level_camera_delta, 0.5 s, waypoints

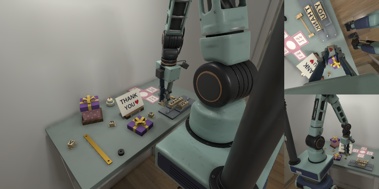R 91 423 659, -6 100 4, 52 7 -85, 23. Base. Camera 1358, -1 51 86, 100 3 0

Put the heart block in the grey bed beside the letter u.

R583527554504479500477 B500500500
